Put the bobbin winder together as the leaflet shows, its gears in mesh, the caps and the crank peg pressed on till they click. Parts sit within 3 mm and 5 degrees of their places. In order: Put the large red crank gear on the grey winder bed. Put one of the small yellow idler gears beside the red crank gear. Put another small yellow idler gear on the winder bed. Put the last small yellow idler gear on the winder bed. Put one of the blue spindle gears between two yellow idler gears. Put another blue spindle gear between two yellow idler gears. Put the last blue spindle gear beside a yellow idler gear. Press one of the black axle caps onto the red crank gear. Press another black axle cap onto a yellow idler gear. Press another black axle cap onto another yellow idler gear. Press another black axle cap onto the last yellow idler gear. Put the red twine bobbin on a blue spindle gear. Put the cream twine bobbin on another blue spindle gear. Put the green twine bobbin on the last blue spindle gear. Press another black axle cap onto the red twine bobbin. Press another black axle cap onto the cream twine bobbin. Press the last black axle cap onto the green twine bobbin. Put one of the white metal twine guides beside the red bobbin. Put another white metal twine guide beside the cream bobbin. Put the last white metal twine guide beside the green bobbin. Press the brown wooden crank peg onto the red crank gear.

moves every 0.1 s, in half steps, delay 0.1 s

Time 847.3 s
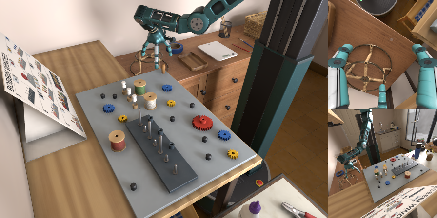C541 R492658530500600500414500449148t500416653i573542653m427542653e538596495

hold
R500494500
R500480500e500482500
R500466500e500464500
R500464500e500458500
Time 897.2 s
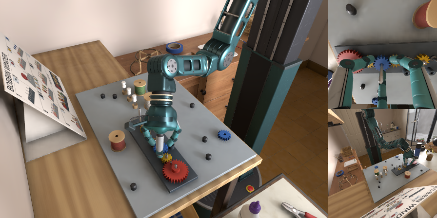C541 R499645371500600497505503600043t500469652i525514651m474515652e546602435

hold
hold
Ri502501501
Ri502501501
R500488500
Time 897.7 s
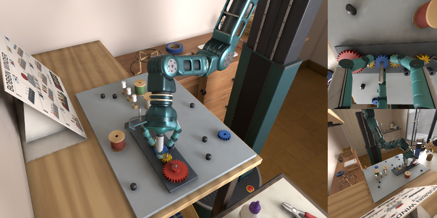C541 R499645371500600497505503600045t500468652i526515651m474515652e546602435

R500464500
R498444499t500499500m498501500
R500438500
R500452500t500499500i501501500m498501500
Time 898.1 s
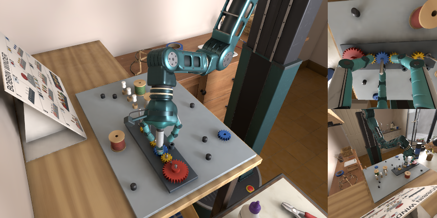C541 R499637371500600497504503600048t500467652i528516652m473516652e544600433

R500476500t500499500
Rm499501500
hold
hold
hold
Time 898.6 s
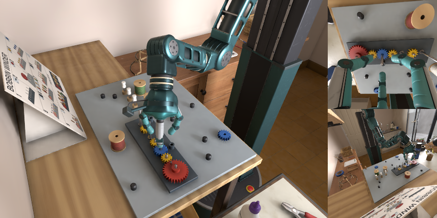C541 R499632371500600497505503600051t500466652i529517652m471517652e543600432

R509486504t500497500i503502500m497502500
R521474507
R544482515
R566502524
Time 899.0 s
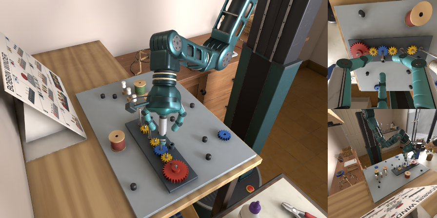C541 R503629372500600497505503600057t500464652i532518652m468518652e546601434

R581514530503498499500
R588520534
R591524533502496501500
R591526533502494501500
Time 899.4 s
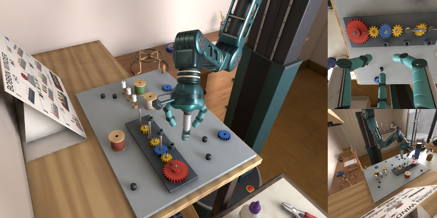C541 R521632379500600498503502600057t500463652i532518652m468519652e558607443

R589528532503494499500
R586532533503492499500
R586534533501490498500
R584536532501490498500
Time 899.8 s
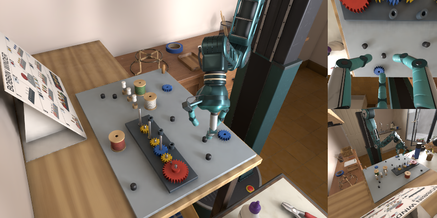C541 R540639386500600499497501600057t500463652i532518652m468519652e570611455

R573534527501490498500
R561532521501490498500
R538528513500494500500
R516522507500496500500
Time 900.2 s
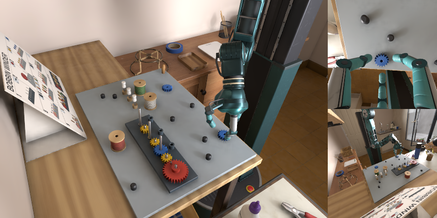C541 R553646391500600500491500600057t500463652i532518652m468519652e576611465

R504512502
hold
hold
hold
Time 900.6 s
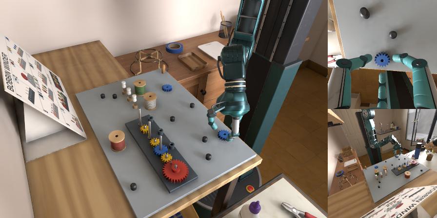C541 R553647391500600500490500599057t500463652i532518652m468519652e576611466

hold
R500516500
R499528497
R498526499
R500514500
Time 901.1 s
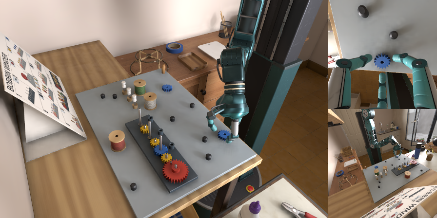C541 R553651391500600500490500599057t500463652i532518652m468519652e576611467

R500506500500502500500
hold
hold
Rt500503500i498499500m502499500
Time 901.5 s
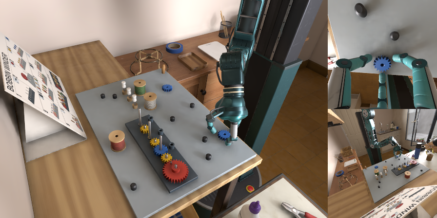C541 R553652391500600500491500600057t500463652i532518652m468519652e576611467

Rt500508500i493496500m507496500
Rt500505500i491495500m509495500
Rt500505500i496498500m504498500
Rt500504500i497498500m504498500
Rt500503499i497498499m503498499
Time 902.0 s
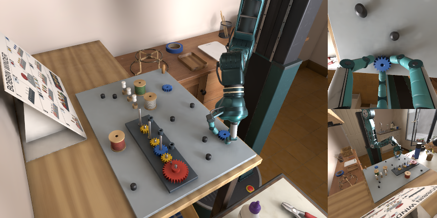C541 R553652391500600500491500600043t500470652i526515652m474515652e576611467

Rt500505498i493496497m507496497
Rt500507497i490494496m510494496
R498496499
R487476499500502500500
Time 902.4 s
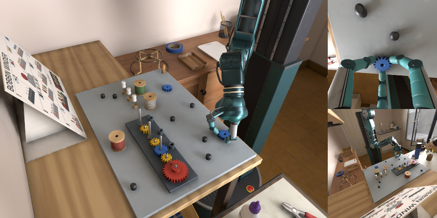C541 R553652391500600500491500600039t500473652i524514652m476514652e576611467

R470456497500504500500
R443448494500508500500
R419452494502512501500
R408458493502512501500
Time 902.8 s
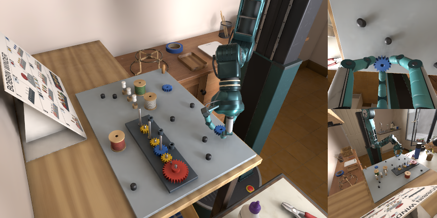C541 R544643390500600499495501600039t500473651i524514652m476514652e573611459

R405460492502512501500
R405460492500510500500
R404462494500508500500
R404466494
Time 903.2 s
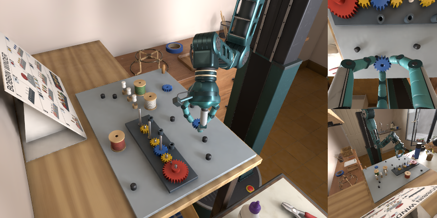C541 R524635388500600500503500600039t500473651i524514652m476514652e561609448

R403468491500504500500
R400470492
R402472493
R411478492
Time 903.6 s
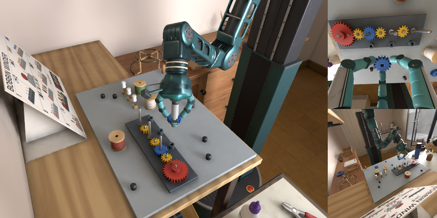C541 R504628387501600500505500600039t500473651i524514652m476514652e546603440

R428486494
R453498496
R478508499
R494508499
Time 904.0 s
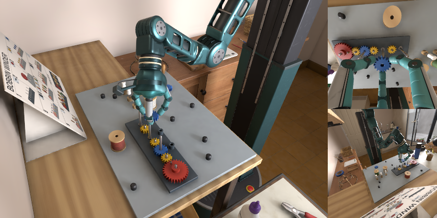C541 R490627386501600500505500600039t500473651i524514652m476514652e539599437

hold
hold
hold
hold
R500506500502500501500
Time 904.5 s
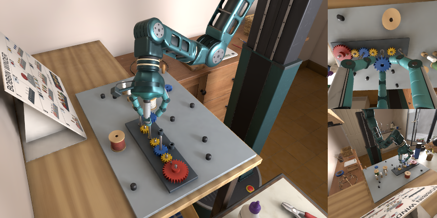C541 R490627386500600500505500600039t500473651i524514652m476514652e539600437

R501512498
R501516498
R500518500
R500534500
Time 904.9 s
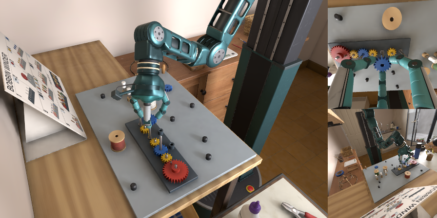C541 R490630385500600501505499600039t500473651i524514652m476514652e540600437

R500552500
R500562500
R500558500
R500542500
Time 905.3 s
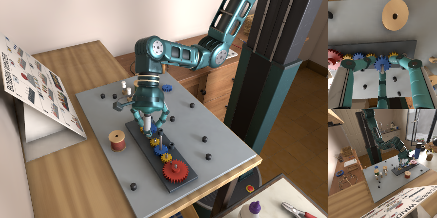C541 R490642385500600501505499600039t500473651i524514652m476514652e542602439

R500522500
hold
hold
hold
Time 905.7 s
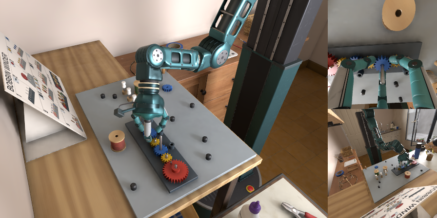C541 R490645385500600501505499600039t500473651i524514652m476514652e543602440

hold
Rt500504499i493496497m507496497
Rt500501499i498499499m503499499
Rt500499500i501500500m499500500
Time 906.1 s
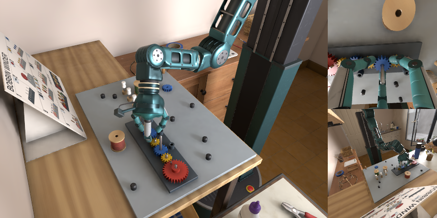C541 R490645385500600501505499600040t500472652i525514652m475514652e543602440

Rt500499500i501501500m499501500
Rt500498500i502501500m498501500
Rt500498500i502501500m498501500
Rt500498500i502501500
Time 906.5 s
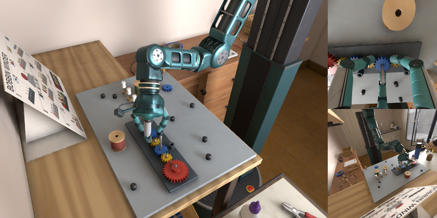C541 R490645385500600501505499600044t500470652i526515651m473515652e543602440

Ri502501500
R500496500i502501500
R500476500m499501500
R500452500t500499500
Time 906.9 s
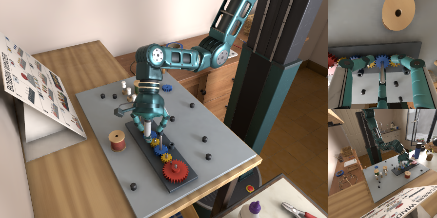C541 R490643385500600501505499600047t500469652i528516652m473516652e543602440

R500440500t500498500m499501500
R500444500t500498501i501500501
R500466500
R500488500
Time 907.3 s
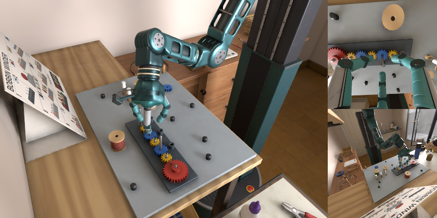C541 R490632385500600500505500600050t500467652i529517652m472516652e540601438

Rt500499500m499500500
hold
hold
R502482510t500497500i503502500m497502500
R504466524500502500500
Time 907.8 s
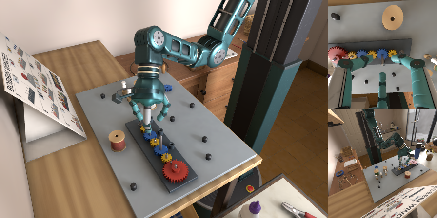C541 R490631386500600501505499600052t500465652i530517652m470517652e540600438

R511472549500506500500
R515488573501510498500
R520502591501514498500
R521512600500516500500
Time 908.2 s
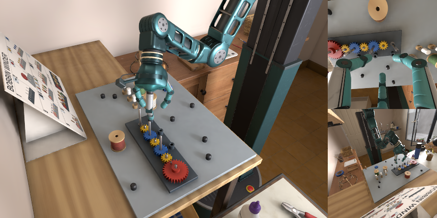C541 R493627400500600500512500599057t500463652i532519653m468518652e544604445

R522520602502518501500
R522522602502518501500
R522524602501520498500
R522526602501524498500
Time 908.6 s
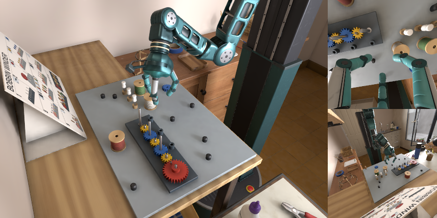C541 R497632422500600500525500597057t500463652i532519653m468518652e555609456

R521528600502526501500
R521532600502528501500
R521534600503530499500
R520536595502530501500
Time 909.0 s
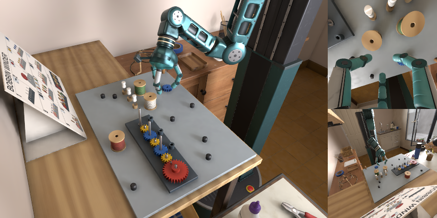C541 R502638443500600500545500589057t500463652i532519653m468518652e568611462

R518536585502528501500
R514534570502524501500
R509530544503516499500
R502522519503508499500
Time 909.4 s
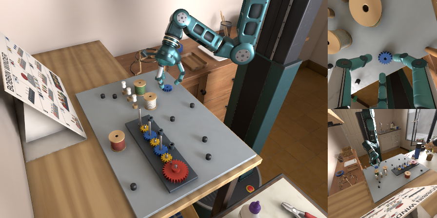C541 R505645458500600500559500580057t500463652i532519653m468518652e576611461

R500512504
hold
hold
hold
hold
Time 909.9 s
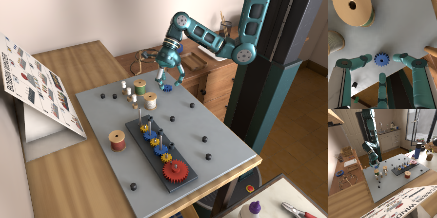C541 R505647458500600501560499580057t500463652i532519653m468518652e577611461

R500516500
R500530500
R500526500
R500514500499500502500
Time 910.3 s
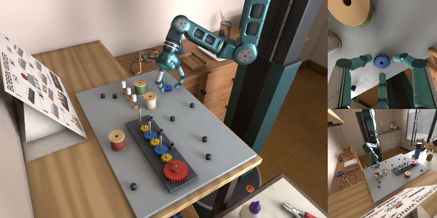C541 R505651458500600501560499580057t500463652i532519653m468518652e578611461

R500506500
hold
hold
Rt500503500i497499500m502499500
Rt500505500i493496500m507496500
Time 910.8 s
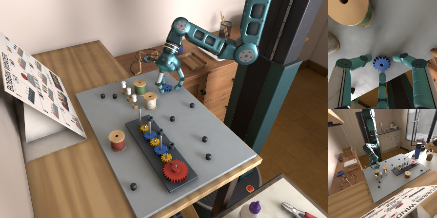C541 R505652458500600500560500580057t500464652i532518653m468518652e579611461

Rt500505500i494497500m508495500
Rt500505500i496497500m504498500
Rt500505500i496498500m504498500
Rt500502499i497498499
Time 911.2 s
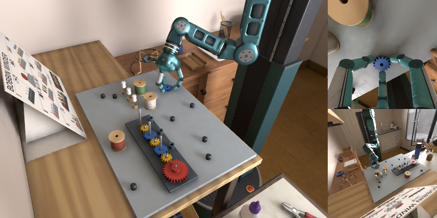C541 R505652458500600500560500580043t500470653i526515653m475515652e579611461

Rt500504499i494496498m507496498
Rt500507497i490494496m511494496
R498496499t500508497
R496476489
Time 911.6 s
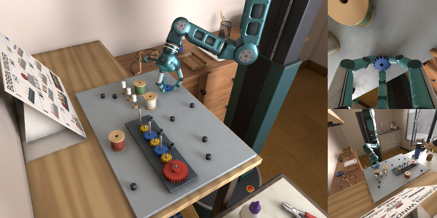C541 R505652458500600500560500580038t500471652i523513652m477513652e579611461

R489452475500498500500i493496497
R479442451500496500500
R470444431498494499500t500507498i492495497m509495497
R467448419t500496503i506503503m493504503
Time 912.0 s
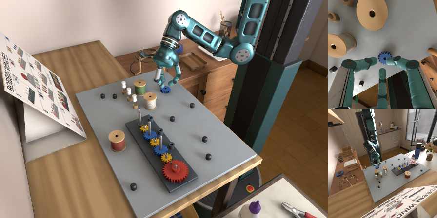C541 R501641449500600500558500581022t500478649i516509649m485509649e571611462

R464452415500496500500
R467464423500498500500
R482482457
R495494487
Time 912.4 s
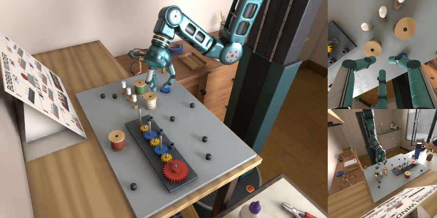C541 R495633434500600501557499582036t500473653i523513652m477513652e560610459

hold
R501500503
R502494505t500495500i505503500m495503500
R506482511500502500500t500490500i509505500m491505500
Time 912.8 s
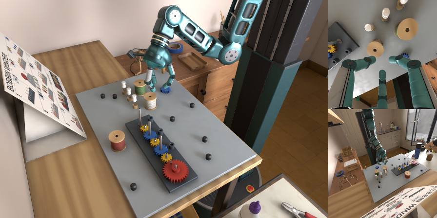C541 R495633435500600500557500582039t500472653i524514652m476514652e560610459

R510488526500508500500
R517512545500512500500
R525536560500516500500
R528548568500520500500
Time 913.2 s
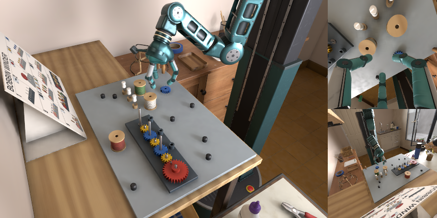C541 R498635443500600500563500577056t500463653i531518652m468518652e566611461

R526552564500520500500
R522550554500518500500
R515542535502512501500
R507530519502506501500
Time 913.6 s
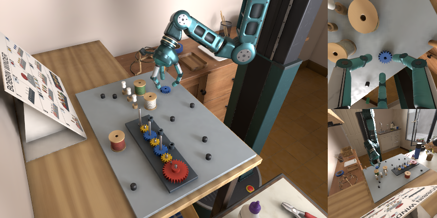C541 R503645455500600499573501569057t500463653i532518652m468518652e577611461

R503518508
hold
hold
hold
hold
